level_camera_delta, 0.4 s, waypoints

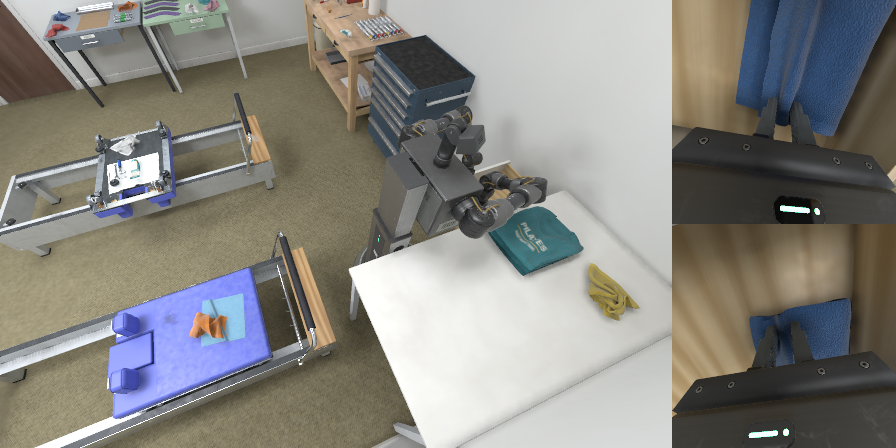R 782 1386 941, 4 99 -11, -93 0 -37, 20. L 723 1387 1082, 6 99 -14, -93 0 -38, 20. Base. Camera 2081, -2 84 54, 100 2 0

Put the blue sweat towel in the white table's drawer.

R506500502500499500522 L506500502500499500522 B500500500
